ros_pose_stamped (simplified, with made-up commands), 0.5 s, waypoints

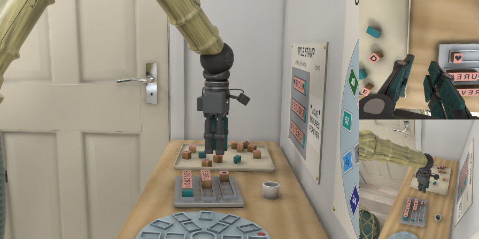R 713 -114 881, 0 -1 -100, -71 -70 1, 30. Camera 147 -1005 1150, 45 87 -18, 89 -46 -1
pose: {position: {x: 0.7134, y: -0.1142, z: 0.8812}, orientation: {x: 0.923, y: -0.385, z: 0.000, w: 0.005}}
gripper: {position: 0.0305}

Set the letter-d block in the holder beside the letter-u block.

pose: {position: {x: 0.7804, y: -0.0379, z: 0.8671}, orientation: {x: 1.000, y: 0.026, z: -0.001, w: 0.003}}
